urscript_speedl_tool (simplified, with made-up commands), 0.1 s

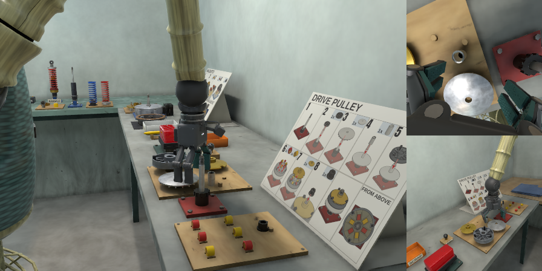R -28 340 946, 0 100 -1, -37 -1 -93, 112. Camera 1186, 0 23 97, 100 0 0

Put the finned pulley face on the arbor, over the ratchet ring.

speedl(in_tool([-0.013, -0.002, 0.053, 0.00, 0.00, 0.00]), a=5)
rq_move(0)
